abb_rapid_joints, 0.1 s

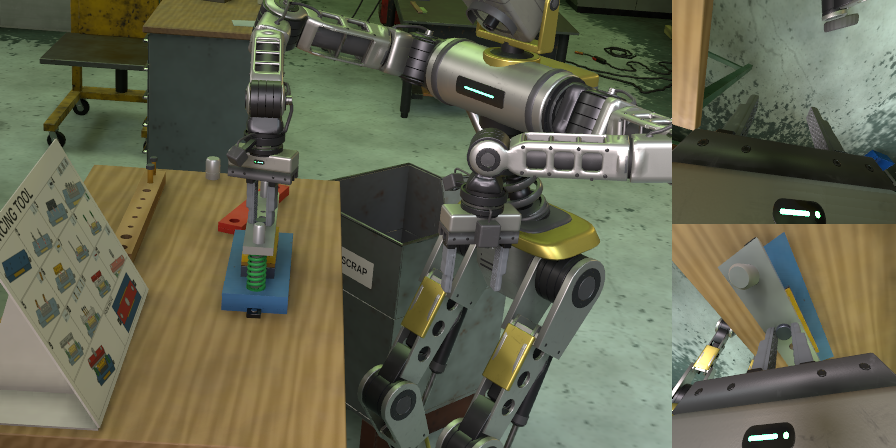R joints 106 25 -113 84 -73 75 17, 497 -109 129, 0 2 -100, 60 -80 -2, 20. L joints 111 66 -111 118 -84 84 -66, 380 280 141, 0 0 -100, -90 44 0, 68. Torso joints 382. Base. Camera 1493 1271 833, -60 -71 -38, -78 62 7
T_ROB_R: MoveAbsJ [105.6,24.9,-112.8,84.3,-73.1,75.2,17.4], vmax, fine, tool0;
T_ROB_R: g_MoveTo 20.4;
T_ROB_L: MoveAbsJ [110.8,66.5,-111.5,118.4,-84.0,84.0,-65.9], vmax, fine, tool0;
T_ROB_L: g_MoveTo 68.3;
Set_torso [382.1];
Set_base [0.0,0.0,0.0];

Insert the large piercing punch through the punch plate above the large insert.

T_ROB_R: g_MoveTo 30.4;
Set_base [0.1,0.0,0.0];
